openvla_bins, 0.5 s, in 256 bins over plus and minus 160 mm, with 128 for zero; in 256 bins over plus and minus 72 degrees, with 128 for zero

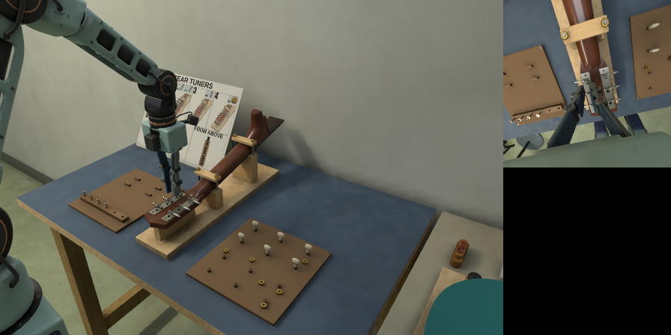R -208 49 1040, 2 86 51, 81 29 -52, 14. Base. Camera 672, -2 -87 -50

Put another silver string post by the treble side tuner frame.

61 116 138 128 128 128 26 128 128 128
